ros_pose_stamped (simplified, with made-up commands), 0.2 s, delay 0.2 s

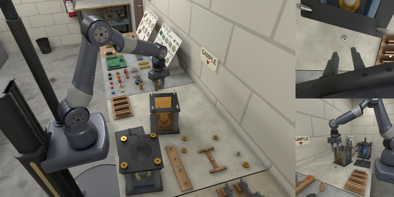R 503 163 1013, -1 -1 -100, -95 -32 1, 32. Base. Camera 257 -685 1652, 16 76 -63, 97 -24 -5
pose: {position: {x: 0.5032, y: 0.1628, z: 1.0127}, orientation: {x: 0.811, y: -0.585, z: 0.000, w: 0.005}}
gripper: {position: 0.0317}
base: {forward: 0.0000, left: 0.0000, turn_left: 0.000}

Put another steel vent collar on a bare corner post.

pose: {position: {x: 0.5022, y: 0.1662, z: 0.9130}, orientation: {x: 0.803, y: -0.596, z: -0.001, w: 0.001}}
base: {forward: 0.0001, left: 0.0000, turn_left: 0.000}
